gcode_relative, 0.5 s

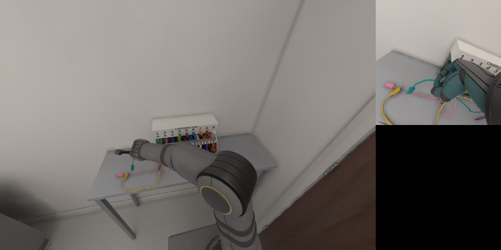R 481 292 1048, 11 38 -92, 96 -26 1, 0, tips 15 32 90, 16 43 91, 6 38 53. Base. Camera 25 141 1543, 79 -17 -59, -21 -98 0

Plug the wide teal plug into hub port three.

G91 G1 X2.0 Y32.6 Z-53.1 A-7.2 B1.8 C13.7 S0.6
